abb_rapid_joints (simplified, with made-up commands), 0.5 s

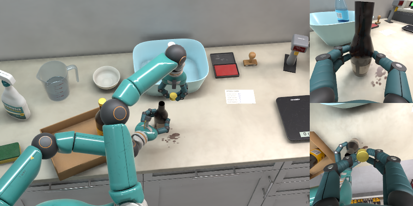R joints 154 23 120 69 49 92 -135, 533 -425 209, 0 0 -100, -13 -99 0, 20, tips 0 -18 145, 12 20 146, -12 19 146. L joints 126 -3 -88 69 -157 57 5, 519 -380 85, 75 -58 -31, -61 -79 0, 47, tips 0 32 145, 12 -32 146, -12 -32 146. Torso joints 399. Camera -491 -222 1630, 57 -8 -82, -10 -99 2
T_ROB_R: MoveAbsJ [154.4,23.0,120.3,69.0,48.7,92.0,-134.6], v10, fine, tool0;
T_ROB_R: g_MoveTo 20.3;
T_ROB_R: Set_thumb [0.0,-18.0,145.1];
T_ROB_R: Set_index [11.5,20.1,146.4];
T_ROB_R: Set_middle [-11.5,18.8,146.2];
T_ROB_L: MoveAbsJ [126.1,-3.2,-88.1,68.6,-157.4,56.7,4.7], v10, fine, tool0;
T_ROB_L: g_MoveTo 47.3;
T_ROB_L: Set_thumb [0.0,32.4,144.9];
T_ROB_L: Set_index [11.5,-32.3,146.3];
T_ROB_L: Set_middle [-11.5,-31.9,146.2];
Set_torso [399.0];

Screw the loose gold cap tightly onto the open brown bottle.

T_ROB_R: MoveAbsJ [158.1,16.1,119.5,77.7,49.0,91.9,-150.9], v100, fine, tool0;
T_ROB_R: g_MoveTo 5.3;
T_ROB_R: Set_thumb [0.0,-7.2,141.2];
T_ROB_R: Set_index [11.5,10.2,143.4];
T_ROB_R: Set_middle [-11.5,10.1,143.4];
T_ROB_L: MoveAbsJ [126.0,-3.3,-88.1,68.6,-157.4,56.7,4.7], v10, fine, tool0;
T_ROB_L: g_MoveTo 32.3;
T_ROB_L: Set_thumb [0.0,-1.6,131.9];
T_ROB_L: Set_index [11.5,-5.3,138.3];
T_ROB_L: Set_middle [-11.5,-4.9,138.2];
